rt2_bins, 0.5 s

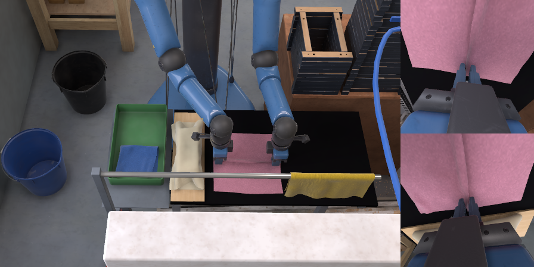R 520 66 14, 1 0 -100, 100 0 1, 12. L 525 277 14, 0 0 -100, -100 0 0, 12. Base. Camera 1361 -18 1542, -53 1 -85, 0 100 1

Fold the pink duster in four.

0 128 128 128 128 128 128 254 128 129 129 128 128 127 254 128 128 128
